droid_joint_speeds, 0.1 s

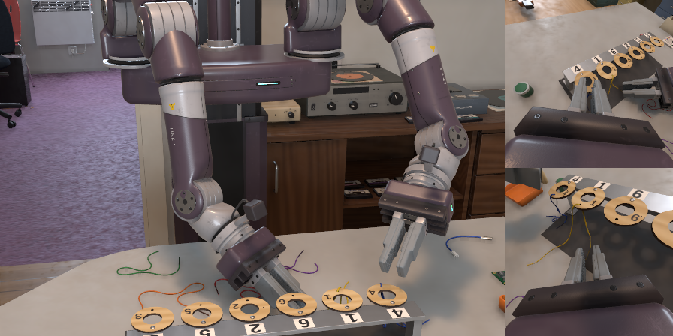R joints -13 59 53 47 -42 -40 -164, 581 27 805, 60 58 -56, 69 -72 0, 18. L joints 12 45 61 41 -80 -44 -141, 623 156 887, 62 -56 -55, -67 -74 0, 14. Torso joints 763. Base. Camera 1310 -164 1303, -92 16 -35, 17 98 0

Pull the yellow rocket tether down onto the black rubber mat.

[0.00, 0.01, 0.00, 0.00, 0.00, 0.00, 0.00, 0.75, 0.00, 0.01, -0.01, 0.00, 0.00, 0.00, 0.01, 0.85, 0.000, 0.000, 0.000, 0.00]
